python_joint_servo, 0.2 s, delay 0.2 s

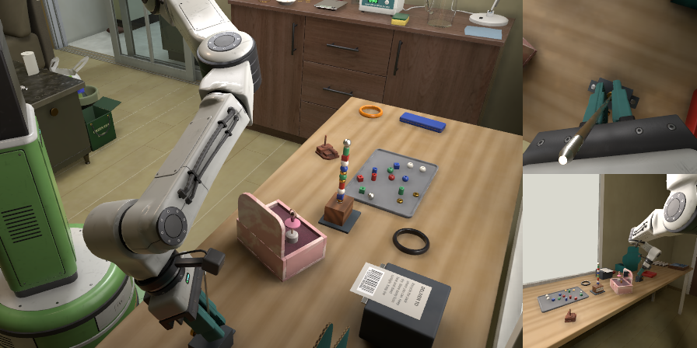R joints 85 82 104 51 -65 -86 65, 187 -616 823, 44 -21 -87, -44 -90 0, 13. Torso joints 393. Base. Camera 60 -1052 1413, 36 75 -56, 90 -43 0
arm.servo_j([1.481, 1.434, 1.809, 0.885, -1.139, -1.499, 1.134])
arm.gripper.move(0.013)
torso.move(0.393)
base.move(0.000, 0.000, 0.000)

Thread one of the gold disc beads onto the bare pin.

arm.servo_j([1.480, 1.435, 1.808, 0.887, -1.139, -1.499, 1.135])
arm.gripper.move(0.024)
